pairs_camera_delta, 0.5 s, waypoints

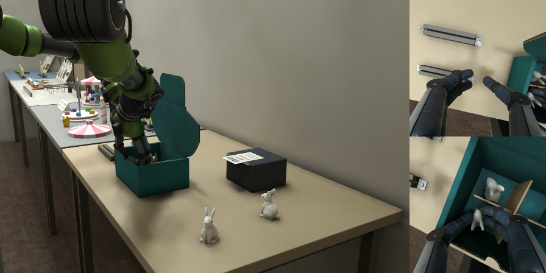R -190 67 1047, 6 86 50, 86 21 -46, 16, tips 0 -16 145, 12 16 147, -12 17 147. L -234 -21 1166, 15 89 43, 59 26 -76, 17, tips 0 18 145, 12 -16 146, -12 -16 146. Base. Camera 382, 0 -97 -25

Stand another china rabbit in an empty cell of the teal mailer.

R: position x=-1 y=-13 z=-3 rotation rx=+0.0 ry=+0.0 rz=-0.1 grip=+11 thumb thumb_x=+0 thumb_y=-8 thumb_z=+0 index index_x=+0 index_y=+3 index_z=+0 middle middle_x=+0 middle_y=+3 middle_z=+0 | L: position x=-1 y=+0 z=-1 grip=-1 thumb thumb_x=+0 thumb_y=+0 thumb_z=+0 index index_x=+0 index_y=+0 index_z=+0 middle middle_x=+0 middle_y=+0 middle_z=+0 | base forward=-1 left=+0 turn_left=+0.0
